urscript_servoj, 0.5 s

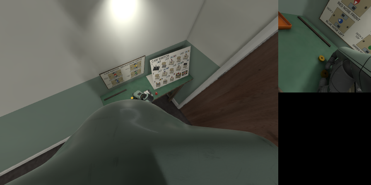R joints 28 -4 86 35 -62 -66, 491 -84 2, 2 1 -100, 89 46 3, 18, tips 22 30 128, 23 82 130, 8 53 90, -13 49 80. Torso joints 805. Camera 92 -14 965, 44 -10 -89, -22 -98 0
servoj([0.4811, -0.0646, 1.5004, 0.6091, -1.0885, -1.1478])
rq_move(215)
set_thumb([0.022, 0.030, 0.128])
set_index([0.023, 0.082, 0.130])
set_middle([0.008, 0.053, 0.090])
set_ring([-0.013, 0.049, 0.080])
set_torso([0.805])

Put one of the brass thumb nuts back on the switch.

servoj([0.4812, -0.0647, 1.4986, 0.6100, -1.0860, -1.1497])
rq_move(231)
set_thumb([0.022, 0.035, 0.128])
set_index([0.023, 0.077, 0.130])
